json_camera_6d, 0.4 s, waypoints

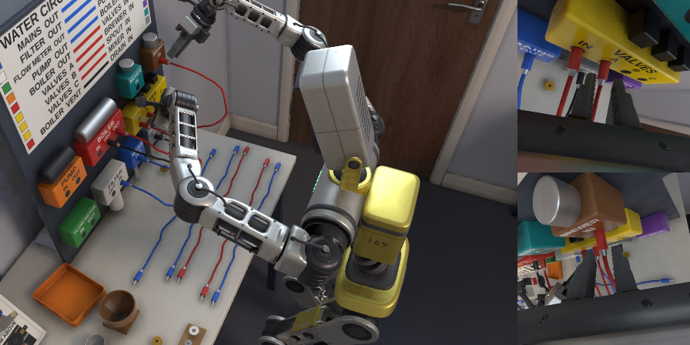R -242 -342 1508, -64 65 42, 30 -28 91, 21. L -291 -168 1508, -47 2 88, 30 -94 18, 21. Base. Camera 1265, 2 -66 -75
{"right": {"position": [-0.242, -0.342, 1.508], "rotation": [-0.706, -0.708, 0.014, 0.304, -0.284, 0.910], "gripper": 0.021}, "left": {"position": [-0.291, -0.168, 1.508], "rotation": [-0.829, -0.353, -0.434, 0.303, -0.936, 0.181], "gripper": 0.021}, "base": [0.000, 0.000, 0.000]}

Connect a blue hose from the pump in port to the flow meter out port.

{"right": {"position": [-0.166, -0.361, 1.499], "rotation": [-0.646, -0.763, 0.028, 0.391, -0.300, 0.870], "gripper": 0.024}, "left": {"position": [-0.244, -0.154, 1.430], "rotation": [-0.808, -0.286, -0.516, 0.172, -0.951, 0.258], "gripper": 0.021}, "base": [0.000, 0.000, 0.000]}
